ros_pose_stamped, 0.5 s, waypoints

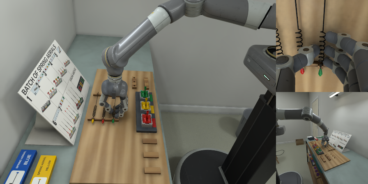R 703 -61 38, 0 0 -100, -100 6 0, 7, tips 0 -16 175, 30 14 178, 0 14 178, -30 14 178. Base. Camera 709 673 708, -12 -79 -60, -99 9 8
pose: {position: {x: 0.7033, y: -0.0613, z: 0.0384}, orientation: {x: 0.685, y: -0.728, z: 0.003, w: 0.000}}
gripper: {position: 0.0066}
thumb: {thumb_x: 0.0000, thumb_y: -0.0160, thumb_z: 0.1749}
index: {index_x: 0.0303, index_y: 0.0141, index_z: 0.1775}
middle: {middle_x: 0.0000, middle_y: 0.0139, middle_z: 0.1775}
ring: {ring_x: -0.0303, ring_y: 0.0137, ring_z: 0.1777}
base: {forward: 0.0000, left: 0.0000, turn_left: 0.000}

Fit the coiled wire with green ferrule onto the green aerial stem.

pose: {position: {x: 0.6872, y: -0.0751, z: 0.0942}, orientation: {x: 0.737, y: -0.671, z: 0.066, w: 0.041}}
gripper: {position: 0.0000}
thumb: {thumb_x: 0.0000, thumb_y: 0.0098, thumb_z: 0.1620}
index: {index_x: 0.0303, index_y: 0.0004, index_z: 0.1718}
middle: {middle_x: 0.0000, middle_y: 0.0002, middle_z: 0.1718}
ring: {ring_x: -0.0303, ring_y: -0.0013, ring_z: 0.1717}
